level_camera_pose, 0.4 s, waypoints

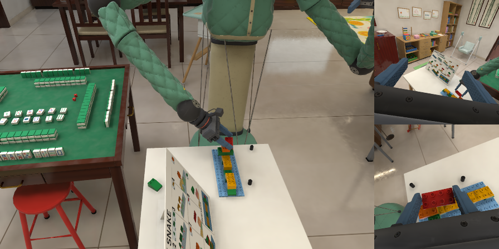R 162 721 816, 76 65 -7, -11 1 -99, 63. L 561 250 877, -68 15 -72, -71 11 70, 110. Camera 852, 0 62 79, 100 0 0
R540680454576565493489501401063 L640562469432515428429511570110

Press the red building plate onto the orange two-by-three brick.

R539686466570572503504500400053
